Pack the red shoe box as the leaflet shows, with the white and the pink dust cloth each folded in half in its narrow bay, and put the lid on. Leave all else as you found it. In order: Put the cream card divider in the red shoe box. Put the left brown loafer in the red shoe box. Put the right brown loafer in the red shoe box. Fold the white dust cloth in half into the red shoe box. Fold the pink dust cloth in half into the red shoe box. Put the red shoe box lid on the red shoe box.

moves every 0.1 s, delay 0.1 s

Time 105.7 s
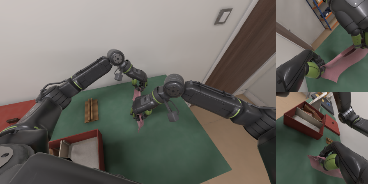C550 R504615309499600500400499497000t515543622i521558625m504559624r487554621l472556609e597577284 L503615353501600500400501497000t516457622i521444625m505448624r487451621l473449610e420586312 E514549

R500499499500500500500
hold
hold
B499500501
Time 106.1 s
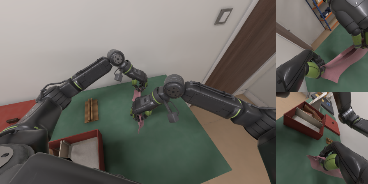C550 R504615309499600500400499497000t515543622i521558625m504559624r487554621l472556609e598577283 L503615353501600500400501497000t516457622i521444625m505448624r487451621l473449610e420586312 E514549

B492499506
B479497514
B466495523
B455494531
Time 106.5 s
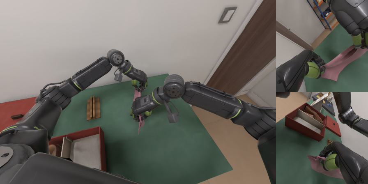C550 R504615307499600499400499497000t515543622i521558625m504559624r487554621l472556609e598577281 L503615351501600499400501497000t516457622i521444625m505448624r487451621l473449610e421585312 E514549

B446493537
B441492541
B440491542
B442491541
